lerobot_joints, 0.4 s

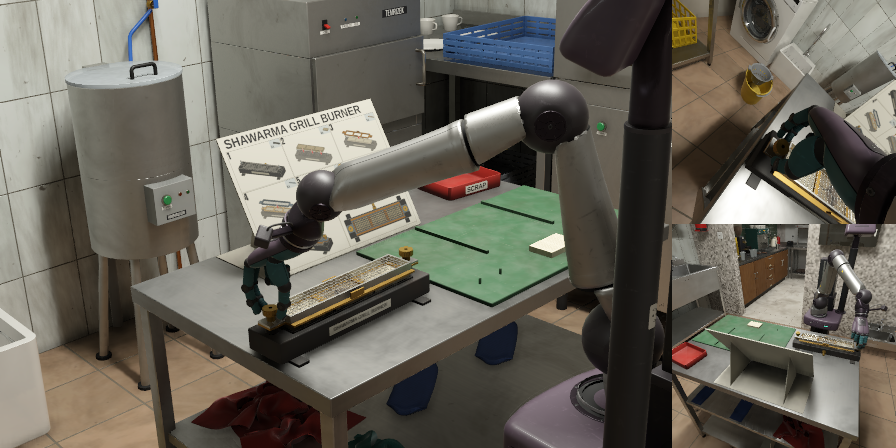R joints -43 19 -3 92 -23 38 41, 500 327 90, -2 0 -100, 97 23 -2, 31, tips 15 24 125, 23 70 126, 6 70 125, -10 40 66, -22 39 60. Torso joints 478. Base. Camera -659 1035 751, 75 -55 -36, -60 -80 -5
{"j1.pos": -42.6, "j2.pos": 19.0, "j3.pos": -3.0, "j4.pos": 92.0, "j5.pos": -23.1, "j6.pos": 38.4, "j7.pos": 41.4, "grip.pos": 32, "thumb_x.pos": 15.1, "thumb_y.pos": 23.9, "thumb_z.pos": 124.9, "index_x.pos": 23.5, "index_y.pos": 70.0, "index_z.pos": 125.6, "middle_x.pos": 6.3, "middle_y.pos": 70.2, "middle_z.pos": 125.4, "ring_x.pos": -9.9, "ring_y.pos": 40.0, "ring_z.pos": 66.0, "little_x.pos": -21.6, "little_y.pos": 39.3, "little_z.pos": 59.7, "t1.pos": 478.5, "forward.pos": 0.0, "left.pos": 0.0, "turn_left.pos": 0.0}

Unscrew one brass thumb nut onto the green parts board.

{"j1.pos": -59.1, "j2.pos": 32.9, "j3.pos": -17.1, "j4.pos": 72.9, "j5.pos": -28.7, "j6.pos": 75.6, "j7.pos": 95.3, "grip.pos": 32, "thumb_x.pos": 14.9, "thumb_y.pos": 24.3, "thumb_z.pos": 125.0, "index_x.pos": 23.5, "index_y.pos": 69.9, "index_z.pos": 125.6, "middle_x.pos": 6.5, "middle_y.pos": 70.9, "middle_z.pos": 125.5, "ring_x.pos": -9.9, "ring_y.pos": 40.0, "ring_z.pos": 65.7, "little_x.pos": -21.4, "little_y.pos": 39.4, "little_z.pos": 59.7, "t1.pos": 478.5, "forward.pos": 0.1, "left.pos": 0.0, "turn_left.pos": 0.0}
